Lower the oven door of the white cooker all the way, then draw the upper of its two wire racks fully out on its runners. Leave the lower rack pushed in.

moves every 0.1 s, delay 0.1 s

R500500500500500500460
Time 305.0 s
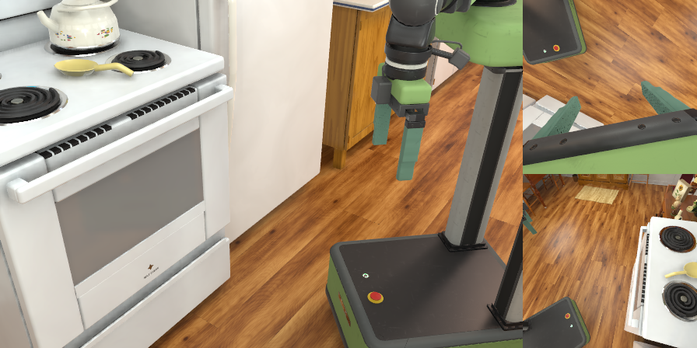C532 R560618448500600500514500401110e572551469

R496500503500499501460
R489500507501498502460
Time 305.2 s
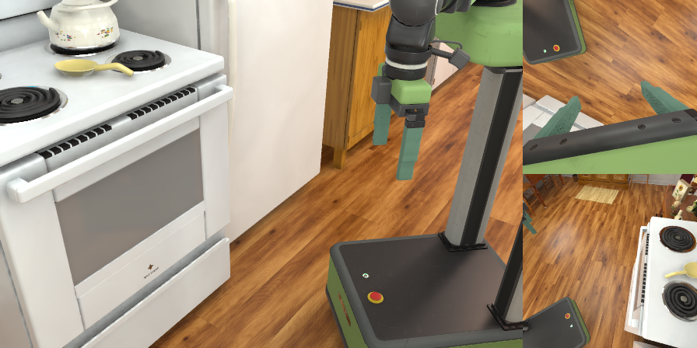C532 R559618448500600500514500401094e572551469

R476500516502496504460
R462499525503494506500
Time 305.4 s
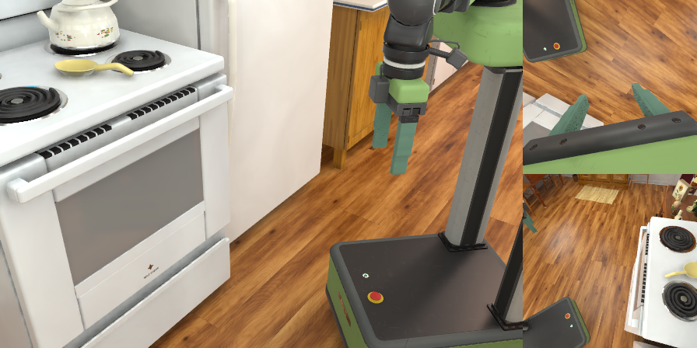C532 R556618450498600501516501401065e571551471

R451499534504492508500
R445498539505491510500
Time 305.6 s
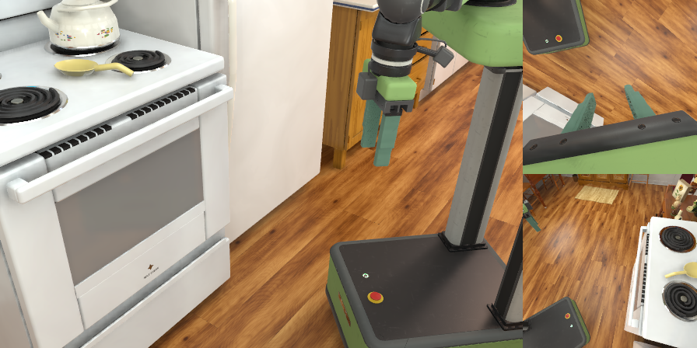C532 R549618455494600502520504402054e567551474

R442497542506490510500
R441496543507490511500
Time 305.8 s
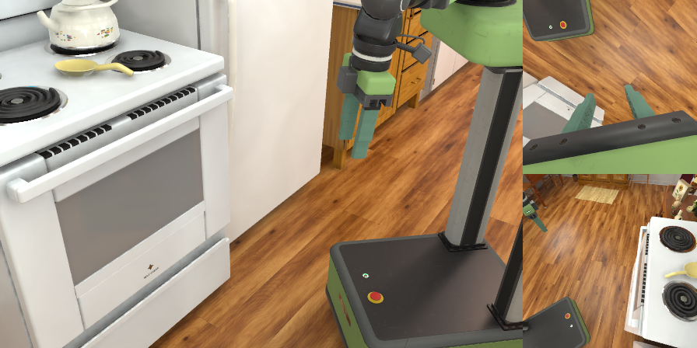C532 R539617462488599505525508404054e562551478

R440495543508490510500
R441493544508490510500
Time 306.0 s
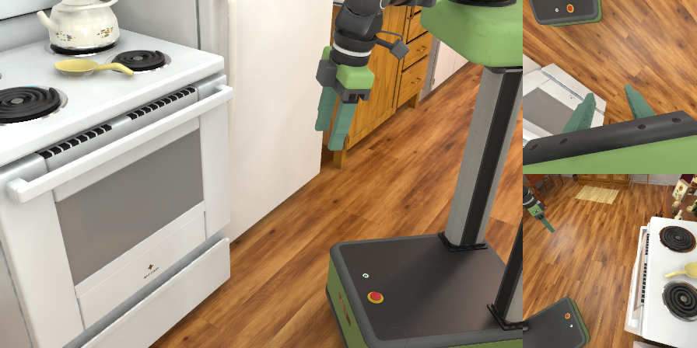C532 R530617469482598508530513406054e557551483

R441492544509490510500
R441491544509490510500
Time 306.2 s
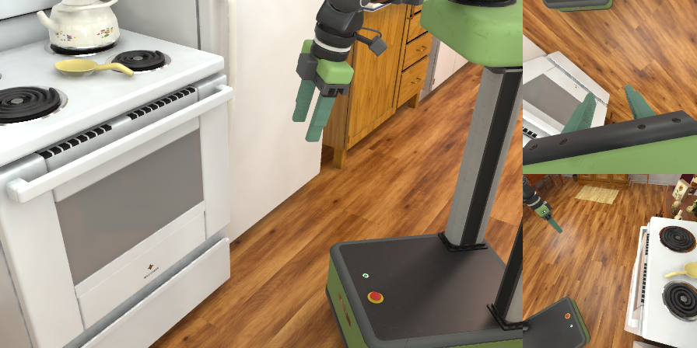C532 R520616476477597511535519408054e552551487

R442491545510490510500
R442490545510490509500
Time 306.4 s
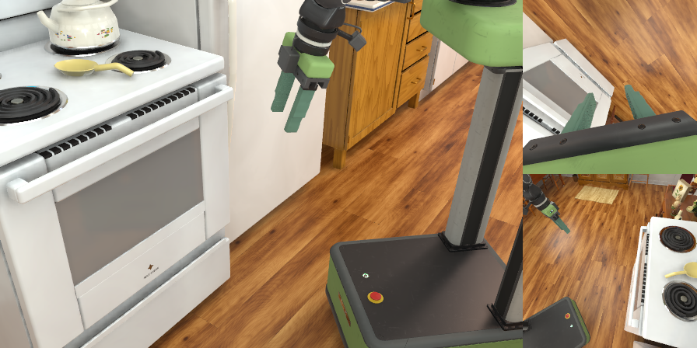C532 R510614483471595514539525411054e548551491

R443489545510491509500
R443488545511491509500
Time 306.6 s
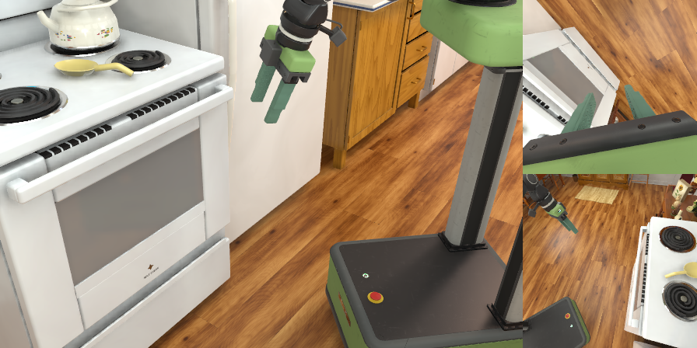C532 R501613491466592518542532415054e543551495

R443487546511491508500
R444486546512491508500
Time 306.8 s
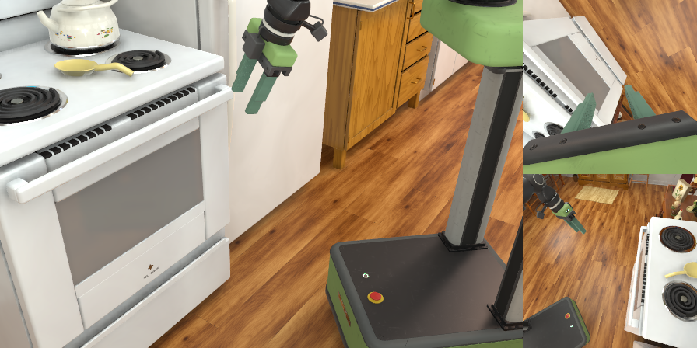C532 R491611498461590521545539420054e537551499

R444485547512492508500
R445484547513492508500
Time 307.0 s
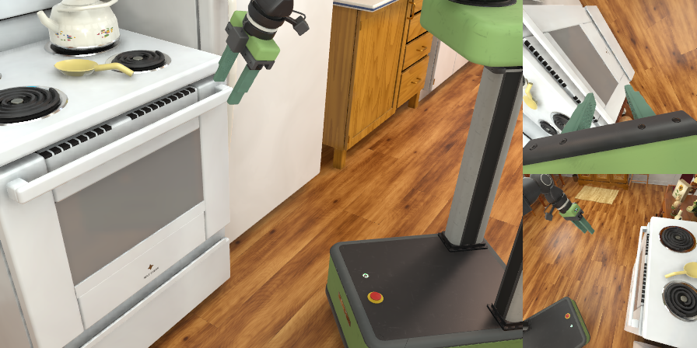C532 R482609506456586525547546425054e532551503

R446483547513492507500
R446482547514492507500
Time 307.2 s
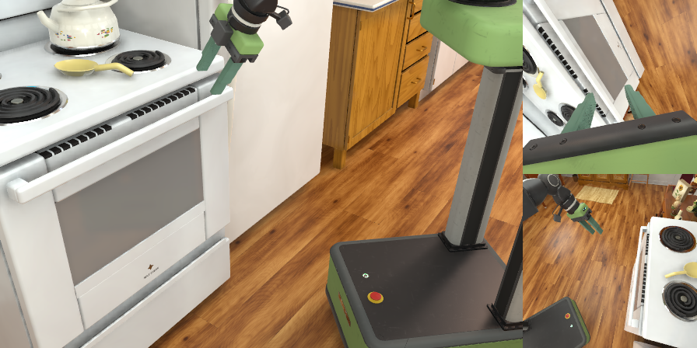C532 R473606514452583529549553431054e527551507

R447481547514493507500
R447481548514493506500
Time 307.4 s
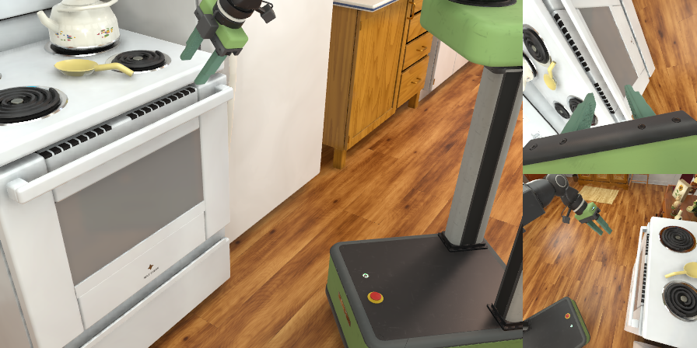C532 R464603522447578533550560437054e521551511

R448480548514493506500
R448479549515494506500
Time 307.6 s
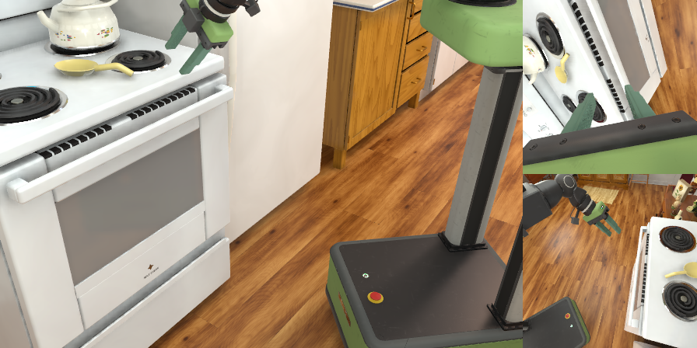C532 R455601530444574537550566444054e516551515

R450478548515494505500
R452478547515495505500
